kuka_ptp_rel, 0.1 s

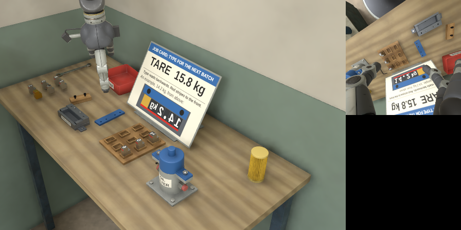R joints -22 31 -33 112 11 48 -95, 568 -52 241, 4 -2 -100, 53 85 0, 111, tips 0 -72 176, 30 125 157, 0 62 178, -30 125 157. Torso joints 927. Base. Camera -11 -1001 818, 56 61 -56, 74 -68 0

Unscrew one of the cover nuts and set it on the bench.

PTP_REL {A1 1.42, A2 1.07, A3 -0.89, A4 -0.93, A5 1.20, A6 0.19, A7 1.69}
GRIP(93.1)
SET_thumb({thumb_x 0.0, thumb_y 3.2, thumb_z -1.0})
SET_middle({middle_x 0.0, middle_y -4.3, middle_z -0.1})
